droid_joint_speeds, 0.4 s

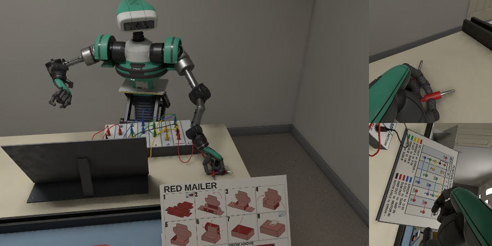R joints 50 66 -34 114 62 -48 -47, 590 -259 271, 76 -26 -60, 34 94 2, 18, tips 17 24 106, 17 70 108, 6 43 74, -10 40 66, -22 39 60. L joints 47 36 -33 56 6 -69 121, 644 488 -2, 50 0 -86, 12 -99 7, 1, tips 18 -34 106, 19 -57 108, 7 -44 64, -10 -42 58, -22 -41 52. Torso joints 265. Base. Camera 1843 513 924, -87 -12 -48, -14 99 0

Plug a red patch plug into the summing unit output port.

[-0.01, 0.01, 0.01, 0.01, 0.00, 0.01, 0.00, 0.82, 0.000, 0.000, 0.000, 0.000, 0.000, 0.000, 0.000, 0.000, 0.000, 0.000, 0.000, 0.000, 0.000, 0.000, 0.000, 0.01, 0.07, 0.00, 0.16, 0.02, -0.13, -0.12, 1.00, 0.000, 0.008, 0.005, -0.002, -0.004, 0.006, 0.000, 0.000, 0.000, 0.000, -0.002, -0.004, -0.001, -0.002, -0.002, 0.000, 0.000, 0.000, 0.000]
